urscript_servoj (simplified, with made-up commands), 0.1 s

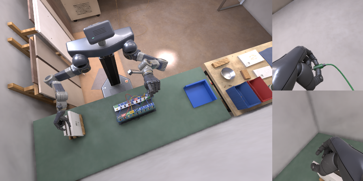R joints 82 80 -62 108 46 -76 108, 557 -430 1175, 73 22 -65, 30 -95 1, 15, tips 15 26 125, 16 68 125, 6 43 74, -10 40 66, -21 39 60. L joints 39 100 -42 92 27 -50 50, 635 167 1501, 94 -19 -29, -30 0 -96, 1, tips 18 -34 106, 19 -56 108, 7 -45 63, -10 -43 56, -22 -42 50. Torso joints 590. Base. Camera 784 20 2131, -32 13 -94, 34 94 1
right: servoj([1.4362, 1.4048, -1.0875, 1.8920, 0.7968, -1.3268, 1.8802])
right: rq_move(216)
right: set_thumb([0.015, 0.026, 0.125])
right: set_index([0.016, 0.068, 0.125])
right: set_middle([0.006, 0.043, 0.074])
right: set_ring([-0.010, 0.040, 0.066])
right: set_little([-0.021, 0.039, 0.060])
left: servoj([0.6847, 1.7401, -0.7396, 1.6060, 0.4678, -0.8799, 0.8664])
left: rq_move(252)
left: set_thumb([0.018, -0.034, 0.106])
left: set_index([0.019, -0.056, 0.108])
left: set_middle([0.007, -0.045, 0.063])
left: set_ring([-0.010, -0.043, 0.056])
left: set_little([-0.022, -0.042, 0.050])
set_torso([0.590])
set_base([0.000, 0.000, 0.0000])

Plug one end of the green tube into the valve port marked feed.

right: rq_move(215)
right: set_index([0.015, 0.067, 0.125])
right: set_middle([0.006, 0.043, 0.075])
right: set_ring([-0.010, 0.040, 0.065])
left: servoj([0.6874, 1.7413, -0.7387, 1.6076, 0.4712, -0.8816, 0.8652])
left: rq_move(255)
left: set_thumb([0.019, -0.041, 0.103])
left: set_index([0.020, -0.049, 0.104])
left: set_middle([0.007, -0.046, 0.062])
left: set_ring([-0.011, -0.043, 0.055])
set_base([0.000, 0.000, -0.0002])
